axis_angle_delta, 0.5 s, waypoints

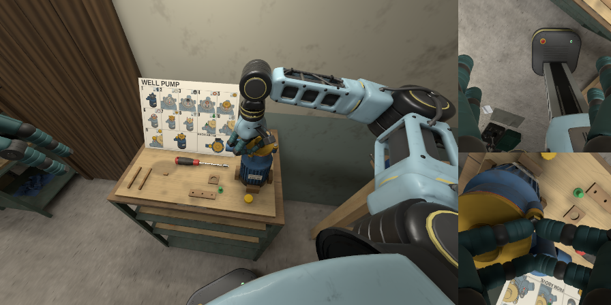R 415 -226 1007, 0 0 -100, -8 100 0, 0, tips 19 -8 109, 19 8 109, -19 5 107, -19 -6 107. L 362 196 1205, 0 0 -100, 0 -100 0, 112, tips 19 66 131, 19 -66 131, -19 -66 131, -19 66 131. Base. Head -24 49. Camera 125 -32 1390, 60 -27 -75, -41 -91 0

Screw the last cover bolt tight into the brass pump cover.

right position: -0.5 1.1 -0.1; rotation: 0.00 0.01 1.00 36.2; gripper: 1.1; thumb: 0.0 -0.6 0.0; index: 0.0 0.6 0.0; middle: 0.0 0.6 0.1; ring: 0.0 -0.6 0.1
left position: 0.0 0.0 0.0
base: 0.0 0.0 0.0
